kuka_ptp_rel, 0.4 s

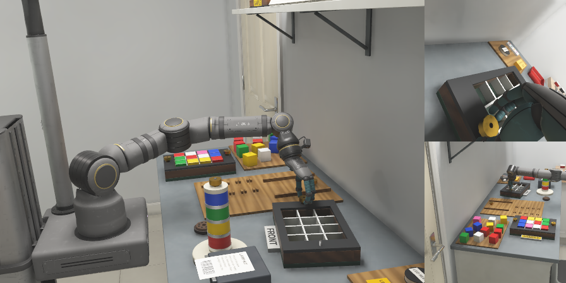R joints -37 79 -81 52 41 77 72, 623 -18 977, 0 0 -100, 14 -99 0, 34, tips 12 16 104, 18 63 105, 4 63 105. Torso joints 594. Base. Camera 222 -1111 1493, 13 95 -28, 99 -16 -7

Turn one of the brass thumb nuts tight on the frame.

PTP_REL {A1 -8.41, A2 -14.77, A3 9.94, A4 27.34, A5 8.86, A6 -32.98, A7 -51.75}
SET_torso({t1 0.9})
